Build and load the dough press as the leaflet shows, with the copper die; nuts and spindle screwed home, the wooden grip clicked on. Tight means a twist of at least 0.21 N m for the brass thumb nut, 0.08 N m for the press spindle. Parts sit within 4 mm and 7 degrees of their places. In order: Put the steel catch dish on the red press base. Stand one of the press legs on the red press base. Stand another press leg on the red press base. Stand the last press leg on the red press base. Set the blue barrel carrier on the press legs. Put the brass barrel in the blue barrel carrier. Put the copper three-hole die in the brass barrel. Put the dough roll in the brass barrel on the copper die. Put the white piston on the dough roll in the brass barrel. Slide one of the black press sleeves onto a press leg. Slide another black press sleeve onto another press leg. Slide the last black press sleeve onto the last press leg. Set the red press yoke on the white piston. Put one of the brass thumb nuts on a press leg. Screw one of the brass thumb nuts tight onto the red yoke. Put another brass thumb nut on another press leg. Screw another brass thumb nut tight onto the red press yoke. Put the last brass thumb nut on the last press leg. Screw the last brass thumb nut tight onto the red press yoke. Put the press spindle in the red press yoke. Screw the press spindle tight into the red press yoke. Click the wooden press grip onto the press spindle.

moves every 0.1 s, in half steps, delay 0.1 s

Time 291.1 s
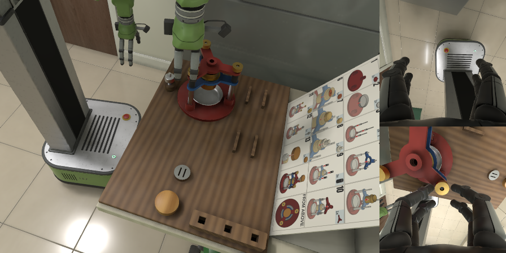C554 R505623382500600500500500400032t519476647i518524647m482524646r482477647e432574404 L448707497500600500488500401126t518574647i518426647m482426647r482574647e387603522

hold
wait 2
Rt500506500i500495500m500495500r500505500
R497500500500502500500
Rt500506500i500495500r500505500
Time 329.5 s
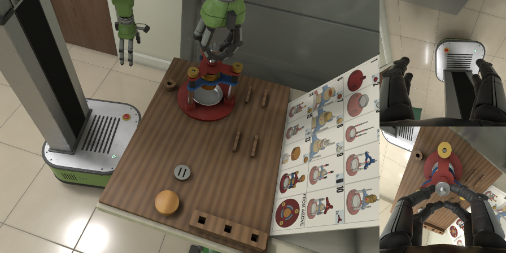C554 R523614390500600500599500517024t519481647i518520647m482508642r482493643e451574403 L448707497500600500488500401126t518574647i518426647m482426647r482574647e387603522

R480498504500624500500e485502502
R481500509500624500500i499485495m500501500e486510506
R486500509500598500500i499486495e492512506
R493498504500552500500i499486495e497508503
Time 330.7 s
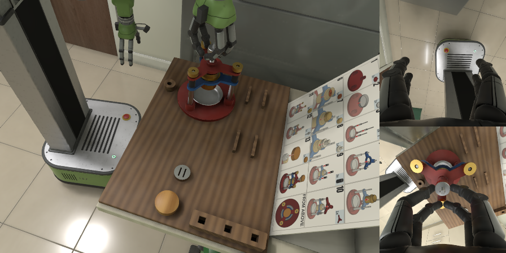C554 R519614391500600500576500434027t519479647i518521647m482509643r482491643e447575404 L448707497500600500488500401126t518574647i518426647m482426647r482574647e387604522

R513500495500402500500t500497499i500503499m500504500r500497500
R514498497500382500500t500495500i500505500m500510502r500490502
R515498498500376500500t500497500i500502500m500511503r500488503
R516498504501374499500t500499500m500510503r500489503
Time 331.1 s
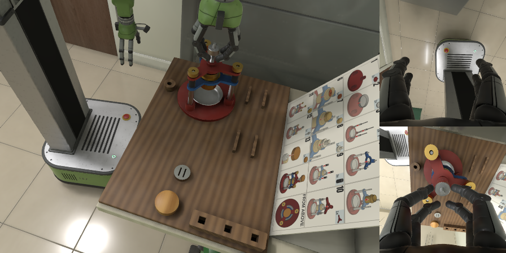C554 R522614389499600500600501501034t519475647i518525646m482515643r482485644e449572403 L448707497500600500488500401126t518574647i518426647m482426647r482574647e387604522

R514498508501374499500m500507502r500493502
R513498512500374500500t500501500r500496501
R510498515499376499500m500503501e504470507 Le500498500
R506498517501376499500
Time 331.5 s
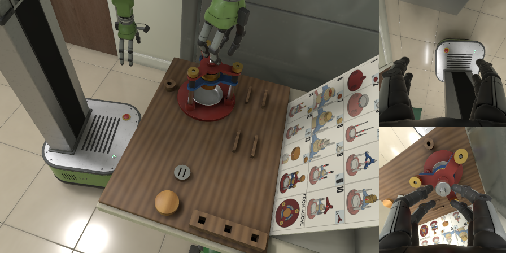C554 R526614391499600500562500579035t519475647i518525647m482524646r482476646e451567404 L448707497500600500488500401126t518574647i518426647m482426647r482574647e387604522

R502498518500374500500
R498498520500374500500
R494500519500376500500
R489500517500376500500e490494507
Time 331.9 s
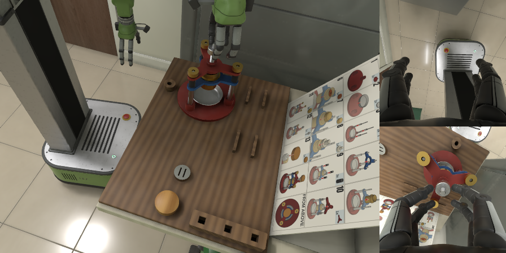C554 R526614395500600500477500597034t519475647i518525647m482525646r482476646e451562405 L448707497500600500488500401126t518574647i518426647m482426647r482574647e387604522

R486498515500374500500e489502506
R483498512500374500500e487508505
R481498509500376500500e486512503 Le500500500
R480498506500374500500e485512502
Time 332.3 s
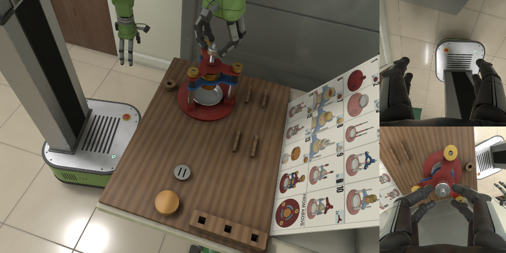C554 R524614398500600500409500543034t519475647i518525647m482525646r482476646e448561407 L448707497500600500488500401126t518574647i518426647m482426647r482574647e387604522

R480498501500374500500e486510501
R479500497501374501500e487514499 Le500500500
R480500492501376501500e487512496
R483498489500374500500e489508498
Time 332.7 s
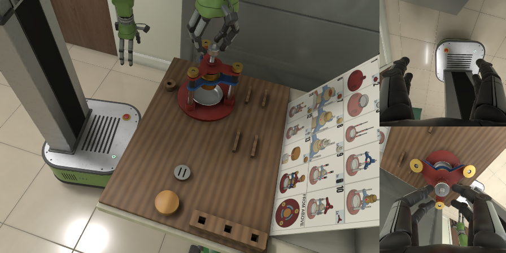C554 R520614398500600500410500456034t519475647i518525647m482525647r482476646e445564407 L448706497500600500488500401126t518574647i518426647m482426647r482574647e387604522

R487498485500374500500e490504496
R489498482500374500500e496506493 Le500498500
R492500482500374500500e498498493
R495500485500402500500
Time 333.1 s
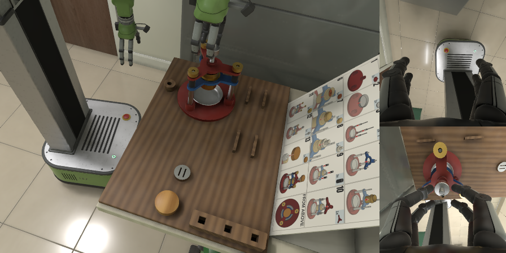C554 R518614395500600500479500402034t519475647i518525647m482525646r482476646e443566406 L448707497500600500488500401126t518574647i518426647m482426647r482574647e387604522

R498498493500448500500
hold
hold
hold
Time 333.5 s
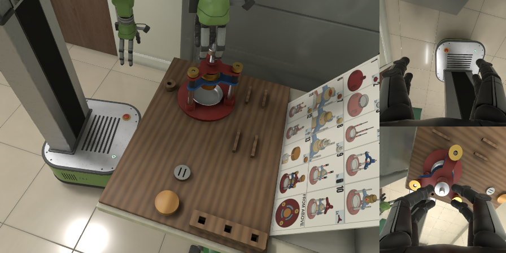C554 R518614393500600500513500401034t519475647i518525647m482525646r482476646e443564406 L448707497500600500488500401126t518574647i518426647m482426647r482574647e387603522

hold
Rt500503500i500497500m500497500r500502500
R497498500500502500500t500505500i500495500m500495500r500504500
Rt500505500
R497498500500502500500t500505500i500495500m500495500r500504500
R497500500500504500500t500500499i500495500m500496500r500504500
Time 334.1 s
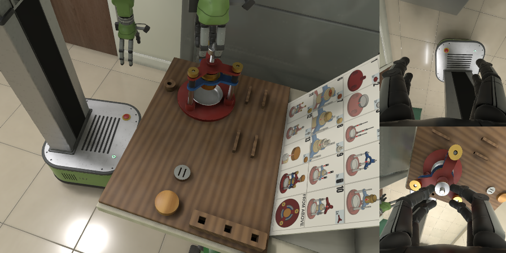C554 R518614393500600500512500401027t519479647i518521647m482521646r482479646e443564406 L448707497500600500488500401126t518574647i518426647m482426647r482574647e387603522

R499500501500512500500t500502499i500498500m500499500r500501500
R497500506500534500500t500513495i500484494m500486494r500514495
R499500510500560500500t500523491i500472487m500473487r500526488
R501498514500590500500t500528487i500464481m500468482r500532483
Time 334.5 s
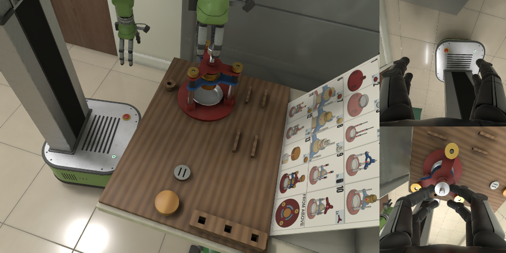C554 R518614394500600500495500400024t518480646i518519646m482513644r482487644e443565406 L448707497500600500488500401126t518574647i518426647m482426647r482574647e387603522

R505498515499612499500t500525489i500467483m500480489r500520489
R508498515499624499500t500523490i500469485m500485493r500515492
R510498512500626500500t500521491i500472487m500488494r500512494
R514498508500626500500t500519493i500474489m500490496r500510496
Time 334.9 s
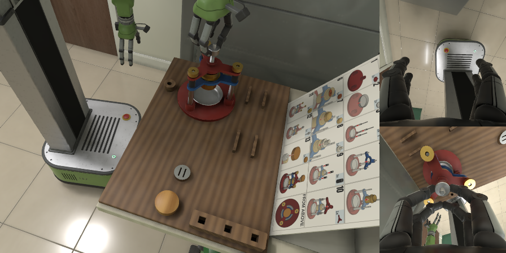C554 R519614397500600500425500434022t518481646i518519646m482505641r482494641e444569407 L448707497500600500488500401126t518574647i518426647m482426647r482574647e387603522

R516498504500626500500t500518494i500476490m500492497r500508497
R516498501499624499500t500516494i500477491m500493497r500507497
R517500497499624499500t500515494i500479491m500494497r500506497e521510498
R515500492500626500500t501514495i500481493m500497499r500503499e517500497
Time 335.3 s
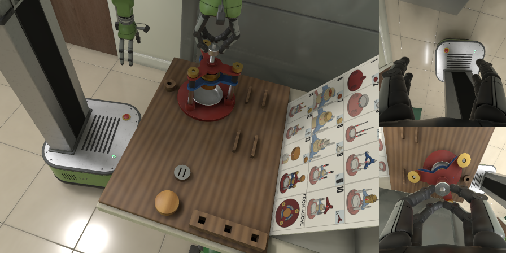C554 R523614398500600500401500517023t518481647i518519647m482505642r482494642e449573407 L448707497500600500488500401126t518574647i518426647m482426647r482574647e387603522

R514498488500626500500t501512496i500483494m500499500r500502500e515498495
R511498485500626500500t501511496i500485495r500501500e514502494 Le499502501
R506498481500626500500t500510497i500485495m500501500r500500499e511502494
R502500480500624500500i500487495m500501500r500499500e507504493 Le500498500
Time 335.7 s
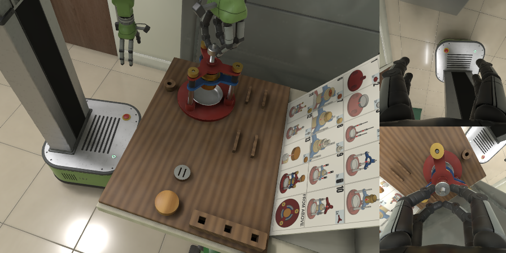C554 R526614396500600500452500588023t519481647i518520647m482506642r482493643e453573406 L448706497500600500488500401126t518574647i518426647m482426647r482574647e387604522

R499500480499624499500t500509497m500502500e503502494
R494498480499626499500i500487496m500501501r500499501e498500493
R489500482500626500500e494502495
R487500485500624500500e493502493
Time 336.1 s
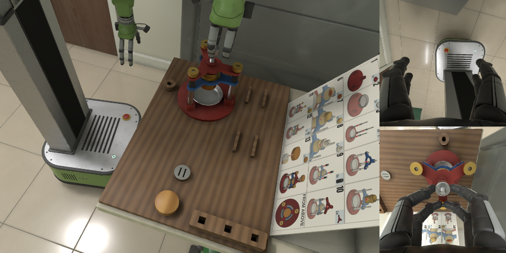C554 R526614392500600500548500587024t518481647i518521647m482508643r482491643e453574404 L448707497500600500488500401126t518574647i518426647m482426647r482574647e387603522

R484498488500624500500e490502496
R481498491500624500500e488504495
R480500492500626500500e486502498
R480500498500626500500t500507498i500488496m500501500r500499500e483498501 Le503498500
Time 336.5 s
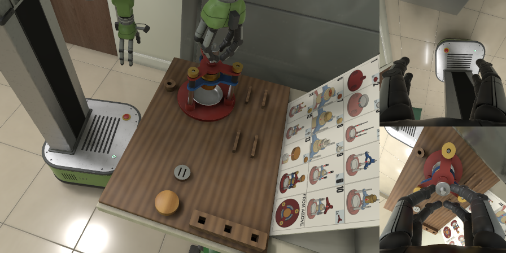C554 R523614390500600500596500528024t518481647i518521647m482508643r482491644e451574403 L448707497500600500488500401126t518574647i518426647m482426647r482574647e387603522

R479500502500624500500e483502501
R480498506500624500500e486510503
R483498509500618500500m500501500r500499500e489516506
R489500506500576500500
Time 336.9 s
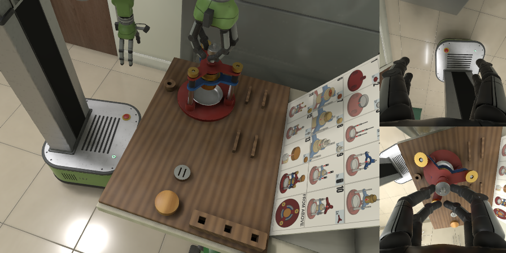C554 R520614390500600500582500443024t518480647i518520647m482509644r482490644e448575404 L448707497500600500488500401126t518574647i518426647m482426647r482574647e387603522

R494498503500530500500
Rt500509497i500487496m500499500r500501500
hold
Rt500507498i500490497
R499500499500492500500t500502499i500497499
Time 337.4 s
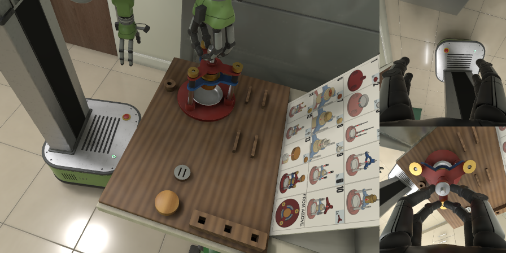C554 R519614391500600500567500426024t518480647i518520647m482509644r482490644e447577404 L448707497500600500488500401126t518574647i518426647m482426647r482574647e387604522

R500500497500484500500t500499500i500501500m500501500r500499500
R501500496500466500500t500499500i500502500m500503500r500497500
R505500494500446500500t500498500i500502500m500504500r500496500
R510498493500416500500t500498500i500502500m500504500r500496500
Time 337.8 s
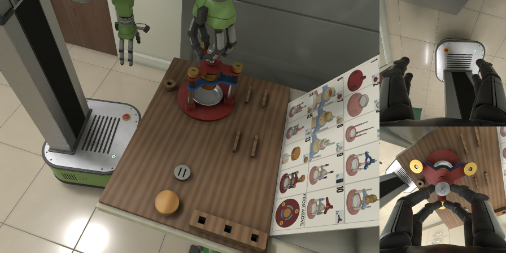C554 R519615391500600500576500435027t518479647i518522647m482509643r482490644e447576404 L448707497500600500488500401126t518574647i518426647m482426647r482574647e387604522

R513498495500394500500t500495500i500505500m500509501r500492501
R515498498499382499500i500503500m500510502r500491502
R516498501501380499500t500498499m500510502r500491502
R516498507501378499500m500507502r500493502
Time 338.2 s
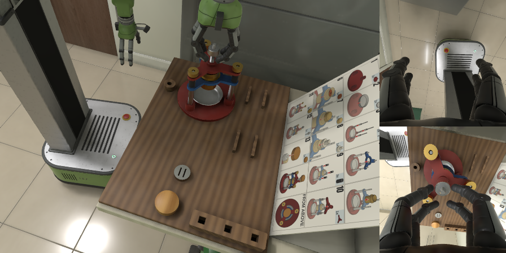C554 R522615389500600500600500499035t518474647i518526647m482517644r482483644e449572403 L448707497500600500488500401126t518574647i518426647m482426647r482574647e387604522

R513498509500378500500m500505501e507470504 Le500498500
R512498514499378499500i500499500m500503501e506472505
R509498514500380500500e503474506 Le504498498
R505500515500380500500e502478507 Le501502499
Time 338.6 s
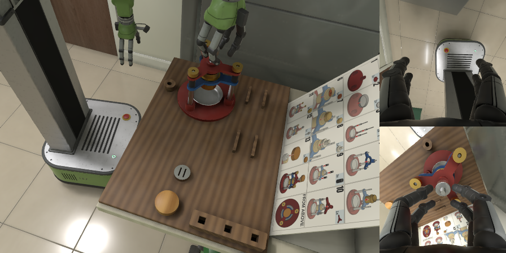C554 R526614391500600500565500576035t518474646i518526647m482524646r482476646e451567404 L448706497500600500488500401126t518574647i518426647m482426647r482574647e387603522

R502498518500380500500r500499500e499478507
R498498520501378499500e493480507 Le504496498
R494498519501378499500
R488500516500380500500e489496506
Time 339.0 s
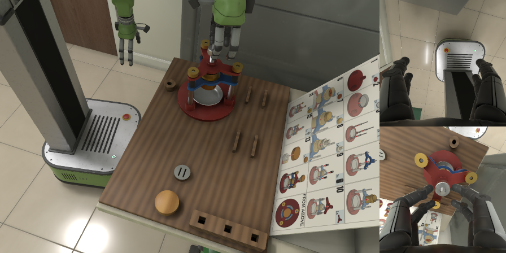C554 R527614395500600500484500599035t518475646i518525647m482525646r482475646e451562405 L448706497500600500488500401126t518574647i518426647m482426647r482574647e387603522

R486498515500380500500e489504506
R483498512500380500500e487510505
R483498509500386500500e487508505
R487498505500426500500
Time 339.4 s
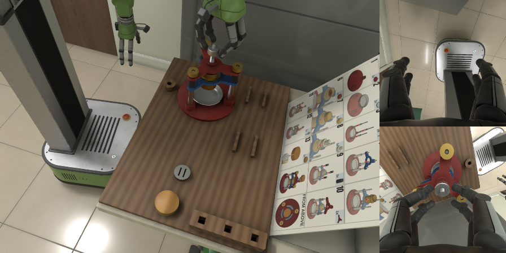C554 R524614398500600500415500552035t518475646i518525647m482525646r482475646e448562407 L448707497500600500488500401126t518574647i518426647m482426647r482574647e387603522

hold
R497500500500496500500
hold
Rt500502500i500496499m500498500r500502500
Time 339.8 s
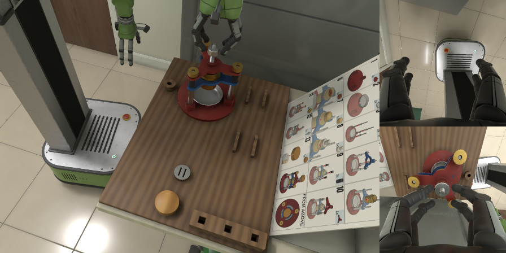C554 R523615398500600500402500522035t518475646i518525647m482525646r482475646e447563407 L448707497500600500488500401126t518574647i518426647m482426647r482574647e387603522

Rt500508500i500494499m500492500r500508500
Rt500510500i500494500m500495500r500510500
R499498501500502500500t500504500i500496500m500495500r500504500
Rt500499500i500501500m500495500r500504500
R497500500500504500500t500511496i500484494m500486495r500513495
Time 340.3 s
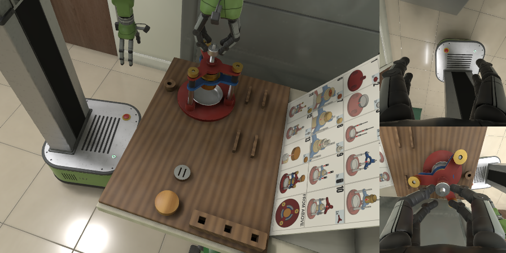C554 R523614398500600500403500522026t518480647i518521647m482519646r482483646e447563407 L448707497500600500488500401126t518574647i518426647m482426647r482574647e387603522

R499500499500512500500t500522490i500470486m500472486r500527486
R501500499500534500500t500531484i500460477m500464477r500536477
R506498497500560500500t500529485i500462479m500475484r500525484
R510498493500590500500t500529486m500477486r500523486
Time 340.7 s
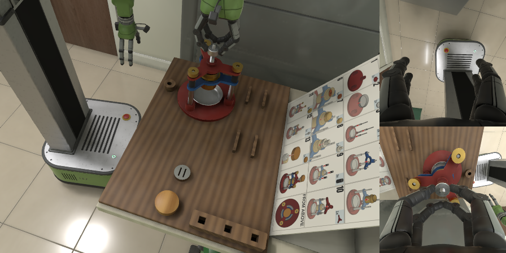C554 R524615398500600500408500538022t518481646i518519646m482505641r482495641e448564407 L448707497500600500488500401126t518574647i518426647m482426647r482574647e387603522

R511498491500612500500i500463480r500522487
R509498487499620499500t500528487m500478487
R507498484499622499500
R502498483500622500500
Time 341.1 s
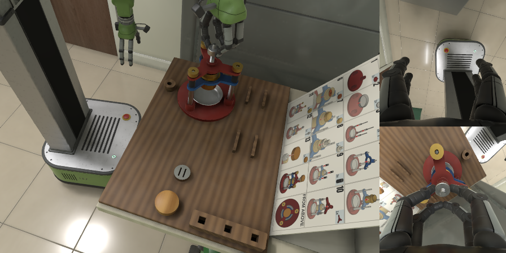C554 R526615396500600500452500588022t518481646i518519646m482505641r482495641e451567406 L448707497500600500488500401126t518574647i518426647m482426647r482574647e387603522

R498498482500622500500t500527487i500464481m500479488r500521488e505514491
R495498482500622500500t500526488e500512494
R491498483499622499500i500465482m500480489r500520489
R487498485499622499500
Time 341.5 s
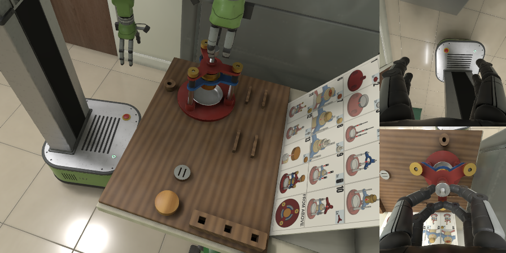C554 R526615392500600500547500588022t519481646i518519646m482505641r482495641e452572404 L448707497500600500488500401126t518574647i518426647m482426647r482574647e387604522

R485498486500618500500t500525489i500466483m500481489r500519489
R484498491500606500500e493510496
R486498495500590500500t500524489i500467484m500482490r500518490e491502497
R487498496500570500500i500468484e493500499
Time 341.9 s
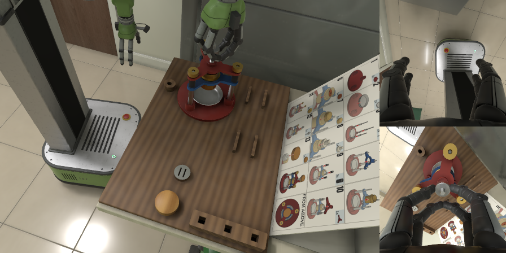C554 R524615390500600500593500536022t518481646i518519646m482505642r482495641e451575403 L448707497500600500488500401126t518574647i518426647m482426647r482574647e387604522

R490498496500552500500t500523490i500468485m500483491r500517491e494502500
R494498497500530500500i500469485r500516491e497500500
hold
Rt501522491i500470486m500484492r500516492
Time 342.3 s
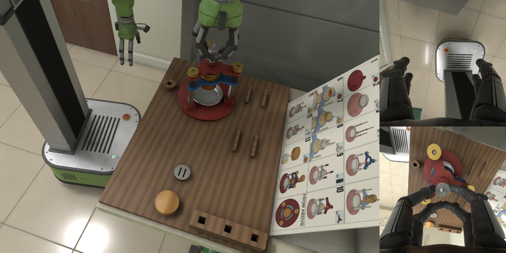C554 R522615390500600500600500497022t518481646i518519646m482505642r482495642e450575403 L448707497500600500488500401126t518574647i518426647m482426647r482574647e387603522

Rr500515492
R497498497500504500500m500485492
R494498497500520500500t501521491i500471487e499496499
R493498499500534500500i500472487m500486492r500514492
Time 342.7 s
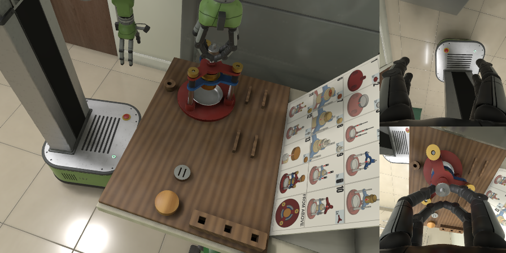C554 R522615390500600500600500494022t518481647i518519646m482505642r482495642e450575403 L448707497500600500488500401126t518574647i518426647m482426647r482574647e387603522

R493500499500528500500t501520491i499472488m500487493r500513493
Ri499473488
Ri499473488
Rt501519492i499473488
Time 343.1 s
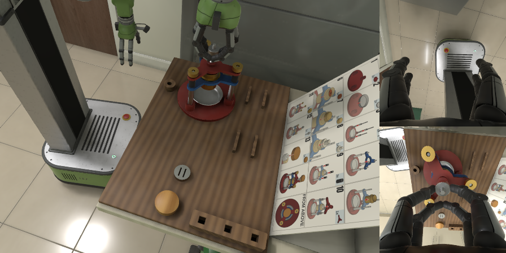C554 R521615390500600500598500480022t517481646i518519646m482506642r482495642e449575403 L448707497500600500488500401126t518574647i518426647m482426647r482574647e387603522

R497498500500504500500
R494498500500516500500e496492502 Le500502500
R494500500500528500500
R494500500500524500500
Ri499473488
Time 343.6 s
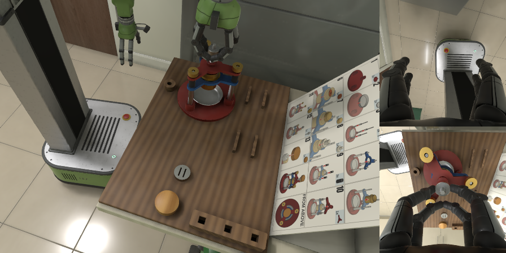C554 R521615390500600500596500471022t517481647i518519646m482506642r482495642e448574403 L448707497500600500488500401126t518574647i518426647m482426647r482574647e387603522

Ri498473488
Ri498473488
Rt501515494i499479492m500490495r500510495
Rt501505499i499493498m500497499r500503499
Rt500499500i500501500m500501500r500499500
Rt500499500i500501500m500501500r500499500
R497498503t500498500i500501500m500501500r500498500
R499496501t500498500i500502500m500502500r500498500
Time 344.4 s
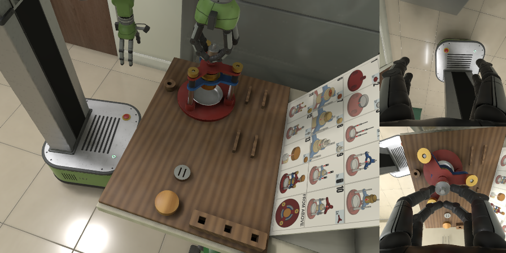C554 R521615390500600500594500466026t517479647i518521646m482507643r482493642e448575403 L448707497500600500488500401126t518574647i518426647m482426647r482574647e387603522

R499490501t500495500i500505500m500508501r500492501
R497472500t501490500i500512500m500518503r500482503e500470500 Le500502500
R496450496500498500500t501485499i500515500m500524503r500476503e499450499 Le500504500
R489428476500488500500i500513500m500523503r500477503e497434492 Le500504500
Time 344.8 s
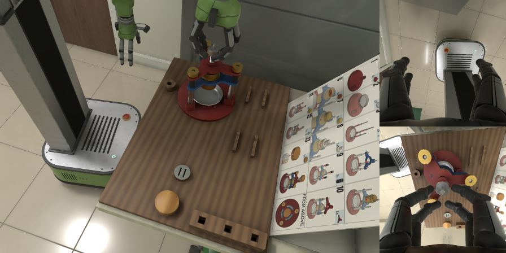C554 R521611390500600500594500466041t517472647i518529647m482518645r482482644e448569403 L448707497500600500488500401126t518574647i518426647m482426647r482574647e387604522

R484420452500476500500t501493500i500507500e497430483 Le499502499
R476434420500458500500r500492501e492438471 Le499500499
R469460395500444500500m500504500r500496500
R463492378499436501500m500502500
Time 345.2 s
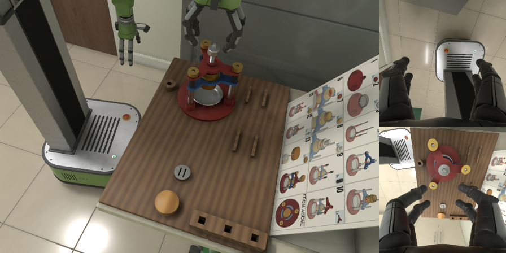C554 R518598381500600500598500483060t518462647i518538647m482536647r482464647e447559400 L448707497500600500488500401126t518574647i518426647m482426647r482574647e387604522

R462514374499432501500
R463534375499432501500
R463546378499434499500
R465556385499438499500
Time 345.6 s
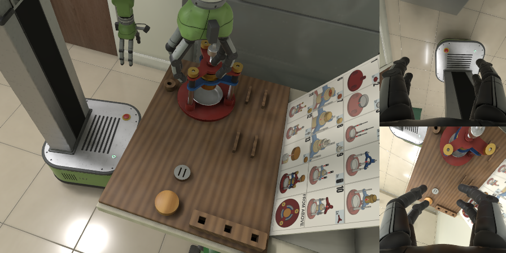C554 R510600355500600501596500529060t518462647i518538647m482538647r482462646e445556390 L448706497500600500488500401126t518574647i518426647m482426647r482574647e387604522

R465564391499440499500
R467574395497442500500
R470582401497444500500
R473592409499450499500
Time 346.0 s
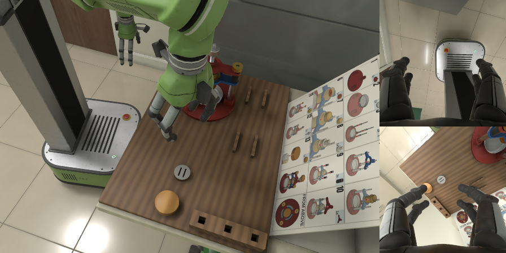C554 R503613332499600501574500567060t518462647i518538647m482538647r482462646e444559380 L448706497500600500488500401126t518574647i518426647m482426647r482574647e387604522

R476602417497456497500
R479608434497464497500e503546462 Le500500500
R483608451497472497500e503552470 Le501500501
R491588472497482497500
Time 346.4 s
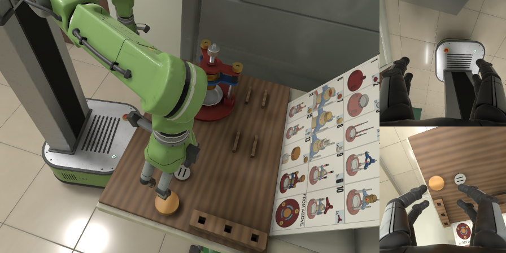C554 R498634314499600501549499587060t518462647i518538647m482538647r482462646e445565369 L448706497500600500488500401126t518574647i518426647m482426647r482574647e387604522

R497562489
R500532500
hold
R499500504
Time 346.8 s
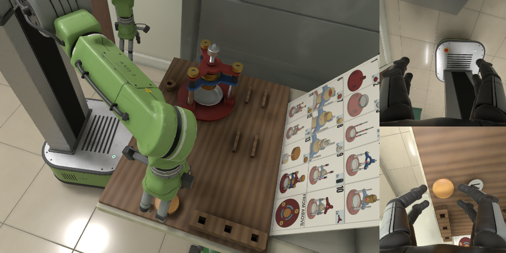C554 R497648310500600501542499591060t518462647i518538647m482538647r482462646e446571366 L448706497500600500488500401126t518574647i518426647m482426647r482574647e387604522

hold
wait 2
R500498503
R499498504
hold
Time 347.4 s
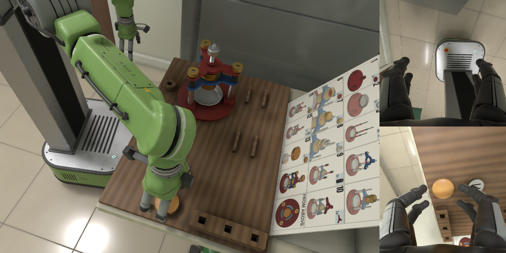C554 R497648310500600500542500591060t518462647i518538647m482538647r482462646e446571367 L448706497500600500488500401126t518574647i518426647m482426647r482574647e387604522

hold
hold
R499520501
R499544501
